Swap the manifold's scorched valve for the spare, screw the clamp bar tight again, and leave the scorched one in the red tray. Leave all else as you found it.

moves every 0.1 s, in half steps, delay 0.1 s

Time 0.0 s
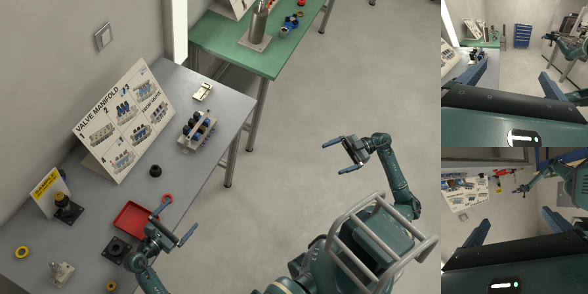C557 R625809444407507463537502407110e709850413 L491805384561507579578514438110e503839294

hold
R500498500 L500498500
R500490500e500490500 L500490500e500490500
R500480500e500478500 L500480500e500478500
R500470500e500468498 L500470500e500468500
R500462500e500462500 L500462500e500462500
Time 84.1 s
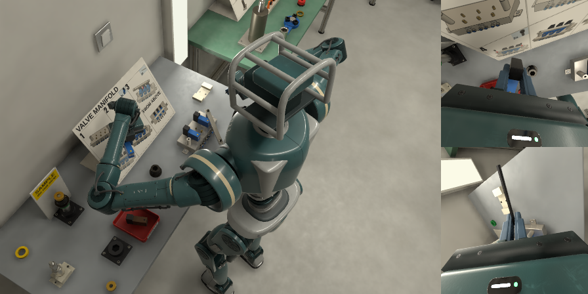C557 R531826536456582537562558447004e624755528 L441812456490599501586508550022e435772384

L602532564501474490500e523520579
L602532564501474490500
L602532562499474490500
L596528558500476492500
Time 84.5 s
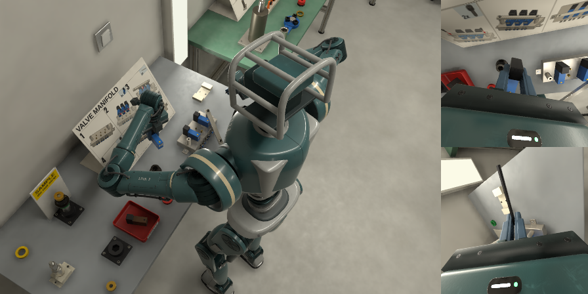C557 R531826536456582537562558447004e624754528 L463819470497600500575502566022e442778402

L560518534502486496500
L521506511502496498500
hold
hold
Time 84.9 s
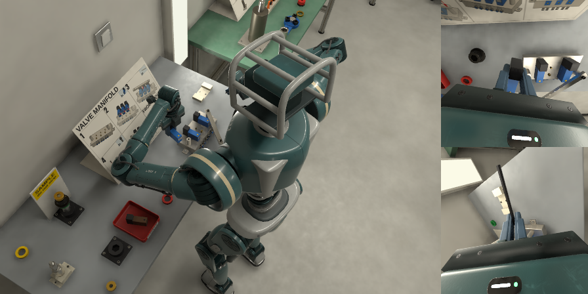C557 R531826536456582537562558447004e624754528 L474823476500600500569500572022e445780407

L498498500
B500497502
B500493504
B500488508
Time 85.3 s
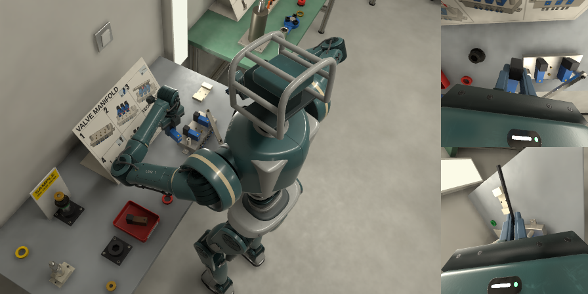C557 R531826536456582537562558447004e624754528 L474823476500600500569499572022e446780407

B500483511
B500478513
B500474516
B500471518
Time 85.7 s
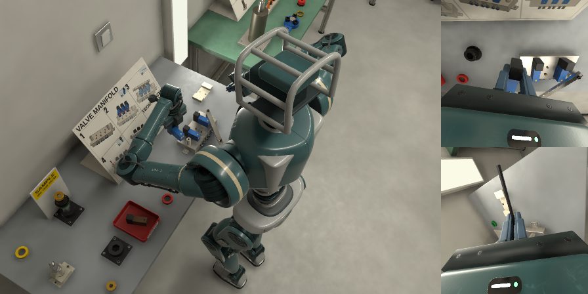C557 R532826541455582536564558449004e626754539 L477823480500600500567499575022e453780410

B500469520
B500466521
B500465523
B500464523
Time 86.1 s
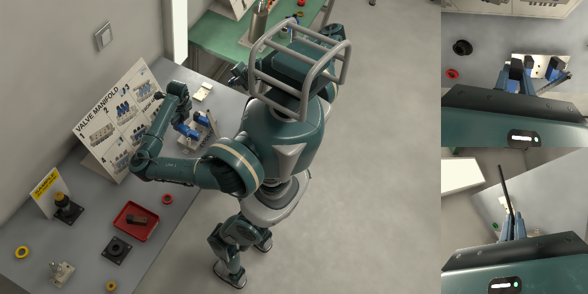C557 R534826550453582533567558453004e627754554 L483823485500600500562499579022e463780414

B500463523
B500464523
B500465522
B500467521
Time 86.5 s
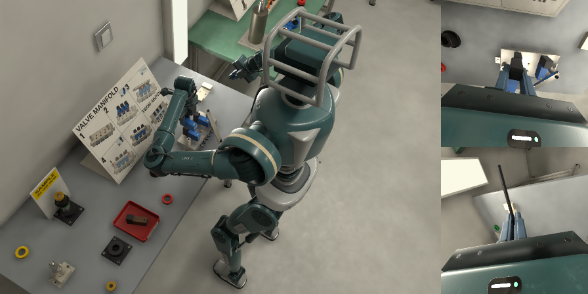C557 R535826558451582530570558458004e628754566 L488823490500600500557500582022e471780418

B500470519
B500473517
B500477515
B499481512
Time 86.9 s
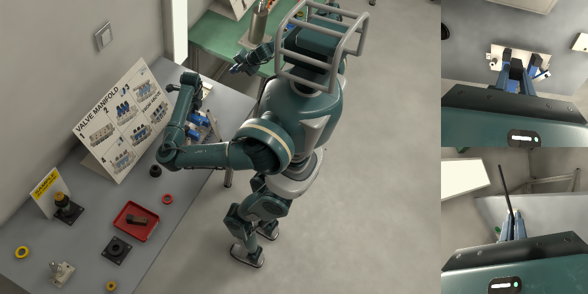C557 R535826568449582526573558462004e627754582 L493823497500600500551500586022e482780423

B499485509
B500490506
B500495503
hold
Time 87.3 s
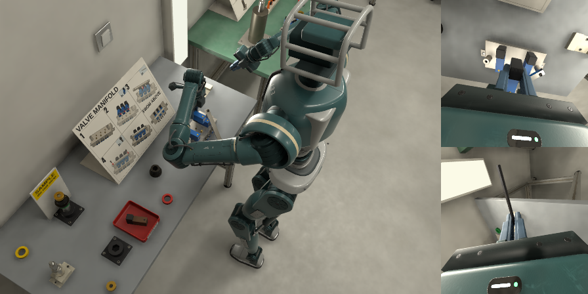C557 R536826571448582525573558464004e627754587 L495823499500600500549500587022e485780425

hold
hold
hold
L500530502500500502500
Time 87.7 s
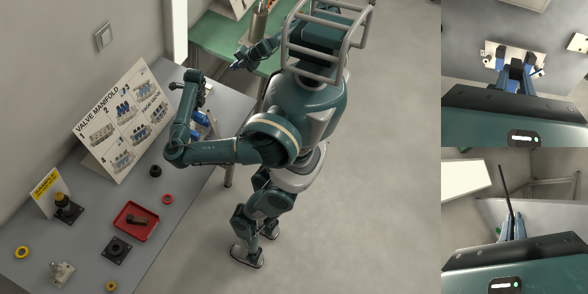C557 R535826571448582525573558464004e628754587 L495823499500600500549500587022e485780425

L500558504500500506500
L502562504
L500548502
L500532498
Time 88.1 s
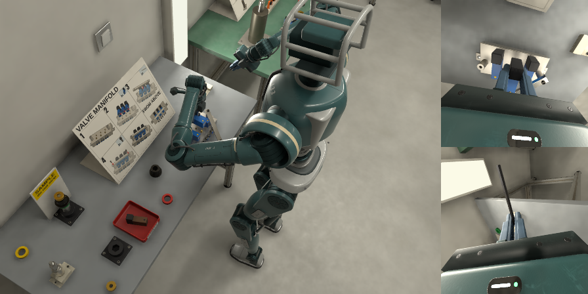C557 R535826571448582525574558464004e628754587 L495832500498600500549501587022e487784425

L500516498
L500506500
hold
hold
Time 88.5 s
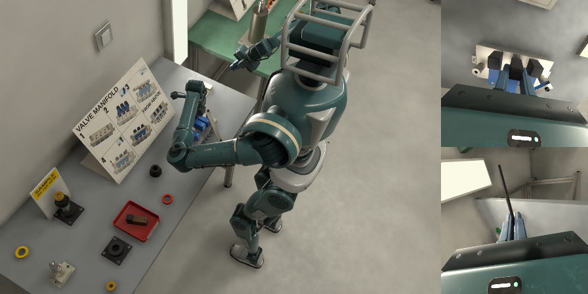C557 R535826571448582525574558464004e628754587 L495837500498600501549501587022e488785425

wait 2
L500502500
L500506502
L500510502500502500500
L500510502
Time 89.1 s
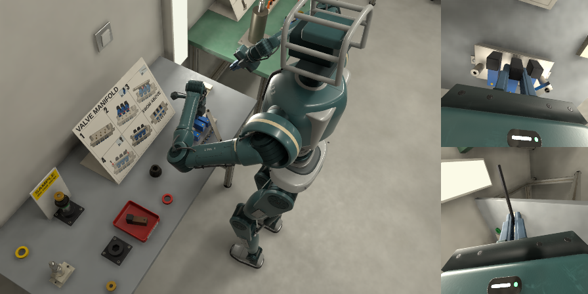C557 R535826571448582525574558464004e628754587 L495838500498600501550501587022e488786425

L500510500
L500510500
L500510500
L500510500
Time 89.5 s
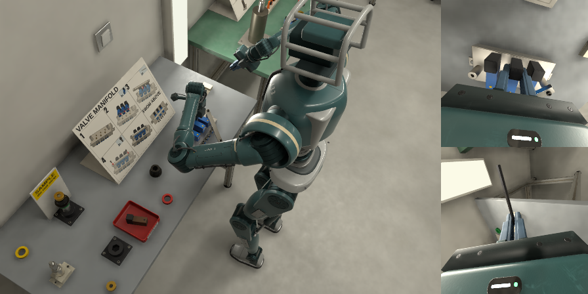C557 R536826571448582525573558464004e628754587 L495840500498600500550501587022e489786425

L498514500
L500498500500500500500
L500488502
hold
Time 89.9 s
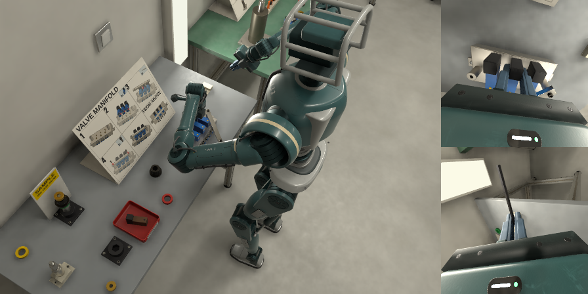C557 R535826571448582525574558464004e628754587 L495841500498600500550501587022e489786425

hold
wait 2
L498492502
L498486502
L498482502
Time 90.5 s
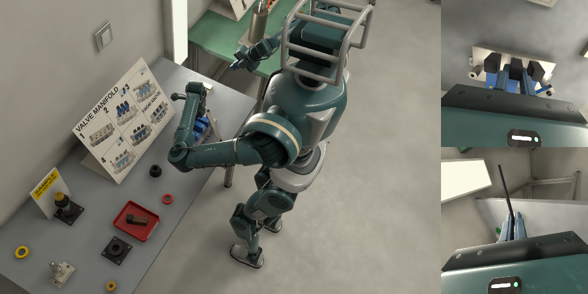C557 R535826571448582525574558464004e628754587 L495839500498600500550501587022e488786425

L500486500
L500490500
hold
hold
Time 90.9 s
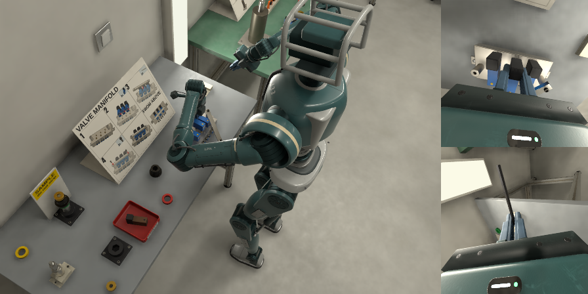C557 R535826571448582525573558464004e628754587 L495837501498600500550501587022e488785425

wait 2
L500502498
L500508498502500500500
L502510498
L502510498
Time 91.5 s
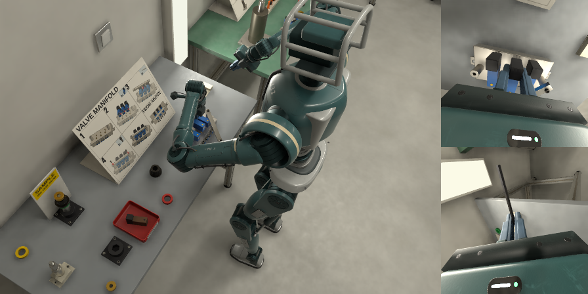C557 R535826571448582525574558464004e628754587 L495839500498600501550500587022e488786425

L500510500
L500510500
L500510500
L498512500
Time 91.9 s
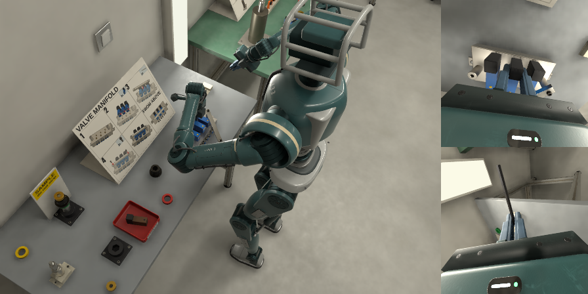C557 R536826571448582525573558464004e628754587 L495841500498600501550500587022e489786425

L498514502502498500500
L498510502
L500508502
L500500500500500500500
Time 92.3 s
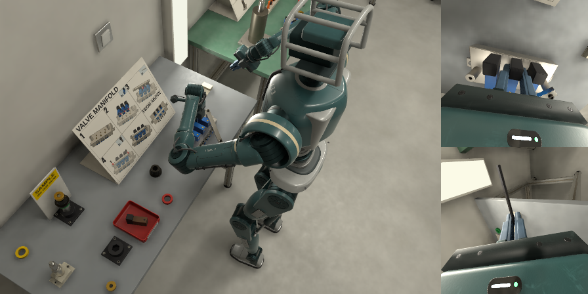C557 R536826571448582525573558464004e628754587 L495843500499600501549500587022e489787424

hold
hold
hold
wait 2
L500500502500500500515
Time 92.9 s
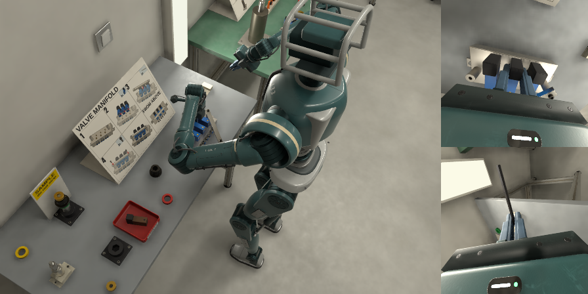C557 R536826571448582525574558464004e628754587 L495843500499600501549500587022e489787424

L500500502500500502508
hold
hold
L500500500
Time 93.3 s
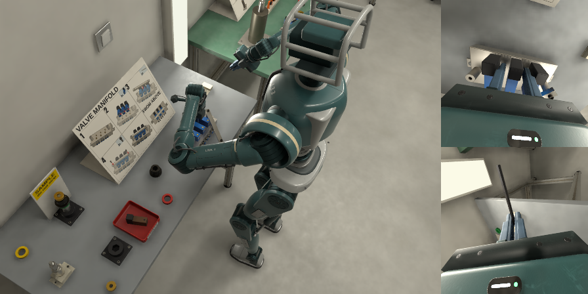C557 R535826571448582525574558464004e628754587 L495842500498600501549500587036e489787424

hold
hold
hold
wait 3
L500476500
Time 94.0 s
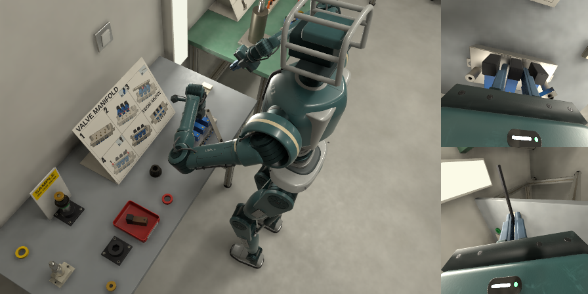C557 R536826571448582525573558464004e628754587 L495842500498600501549500587030e489787424

L500438500
L519430483500514500500
L549448457498536498500
L572472435498552498500
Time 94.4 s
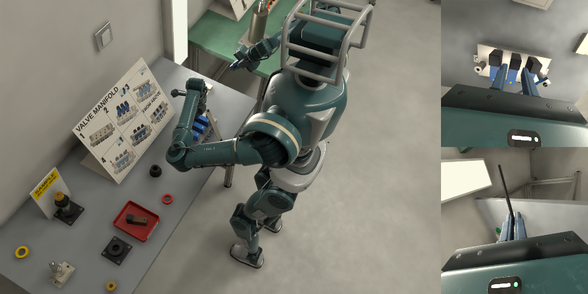C557 R535826571448582525573558464004e628754587 L498831497498600501556500583030e486783422

L585490421498564498500
L589500418498566498500
L584500425498560498500
L565500442498546498500
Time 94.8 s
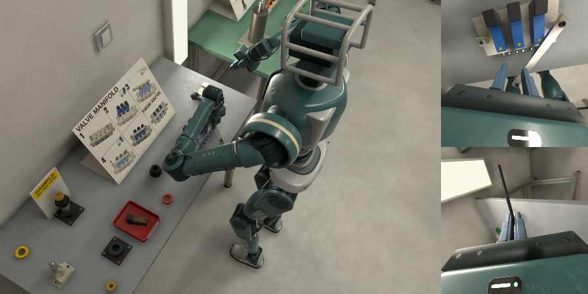C557 R536826571448582525574558464004e628754587 L516829481499600501587500549030e485783412

L540500465498528498500
L519500483498514498500
hold
hold
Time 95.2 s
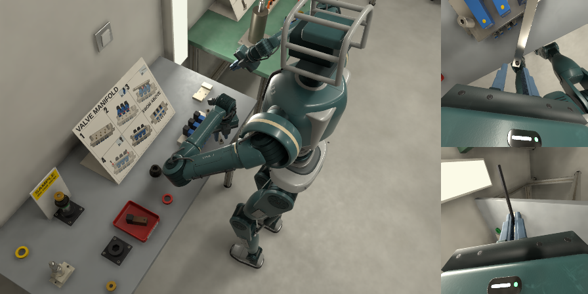C557 R536826571448582525573558464004e628754587 L524828475500600501595500532030e486783410

hold
hold
L502522508500496500500
L505540514498494500500
L503542510
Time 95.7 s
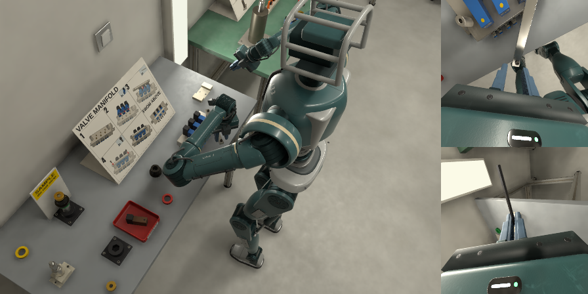C557 R536826571448582525573558464004e628754587 L524832476500600500594500534030e487785411

L500534504500498500470
L500520500
hold
hold
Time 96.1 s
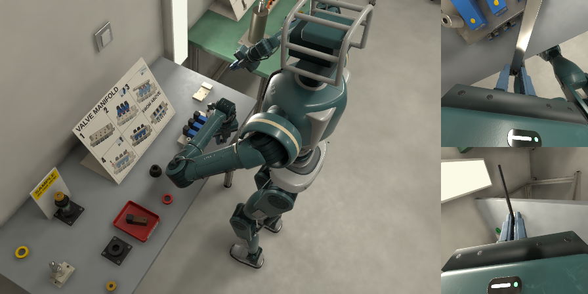C557 R535826571448582525574558464004e628754587 L524837477500600500594500535018e488787411

hold
hold
L500494500
L498488500500502500500
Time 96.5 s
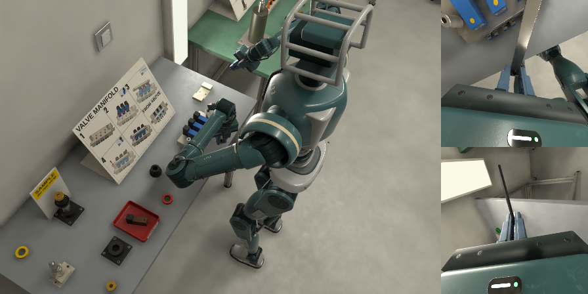C557 R535826571448582525574558464004e628754587 L524837476500600499594500535018e488787411

L490488499502508500500
L478494495502518500500
L461496492502528500500
L449498491500534500500
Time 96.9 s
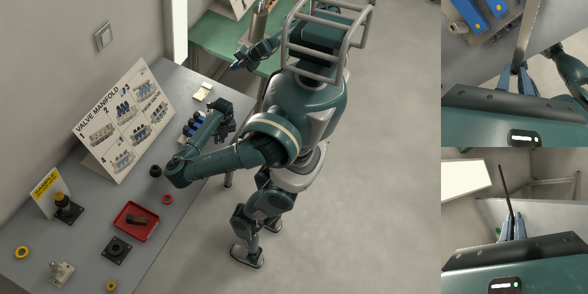C557 R535826571448582525574558464004e628754587 L520836475500600500597500522018e486783408

L443498493500538500500
L442498498500540502500
L440498504500542502500
L442498508500540500500
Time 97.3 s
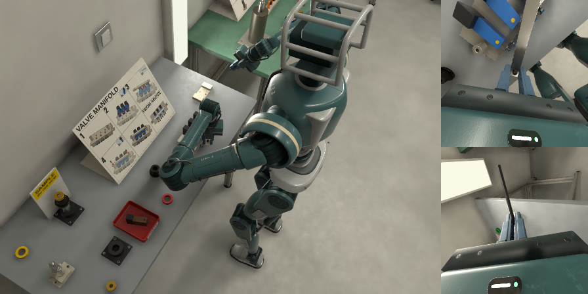C557 R535826571448582525573558464004e628754587 L509836474500600499600500496018e484779404

L449498511500536500500
L455498513502532502500
L465500512502526502500
L473500510500520500500
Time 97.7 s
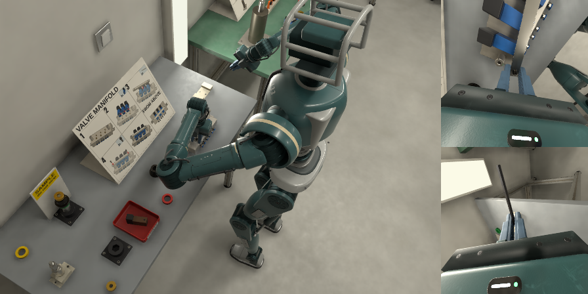C557 R535826571448582525574558464004e628754587 L497836476500600499594500467018e481773403

L486504507500512500500
L496510502500504500515
L500508500500500500509
L502504500
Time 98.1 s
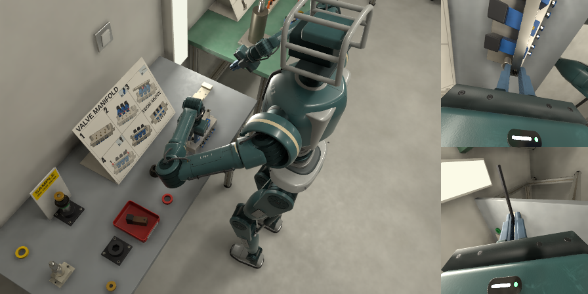C557 R536826571448582525573558464004e628754587 L495837477500600500592500462027e481773404

hold
L500498498500498500500
L500482498500486500500
L502468498500472500500
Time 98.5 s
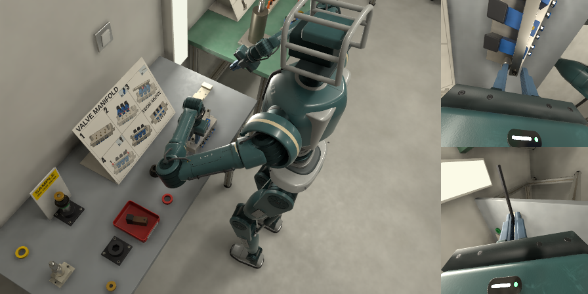C557 R535826571448582525574558464004e628754587 L495835477500600500594500466027e481773404

L502470496500448502500
L502480494500428502500
L502486494500426500500
L502488494502434500500
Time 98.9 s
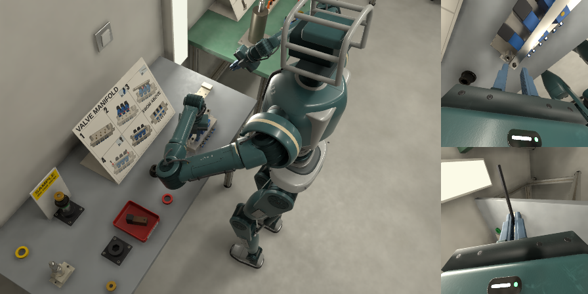C557 R535826571448582525574558464004e628754587 L496830476500600500599500512027e482774402

L502492496502454500500
L502496498500474500500
hold
L500498500500498500500
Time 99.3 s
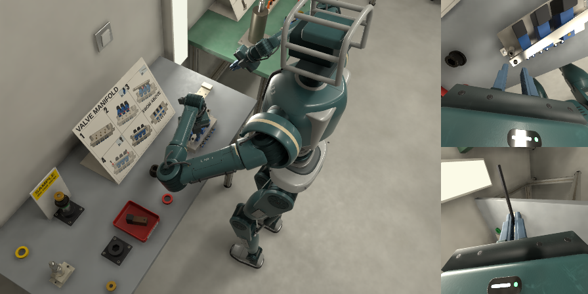C557 R535826571448582525573558464004e628754587 L496829475500600500594500535027e482775401

hold
hold
hold
L498504502500458500490
L498506504500416500500
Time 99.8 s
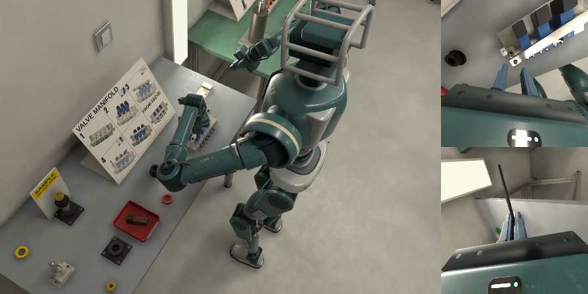C557 R536826571448582525573558464004e628754587 L496829476500600500589500547027e482775401

L500508504500402500500
L498506506500402502500
L498506506500402502500
L498508504502400500500e510518503
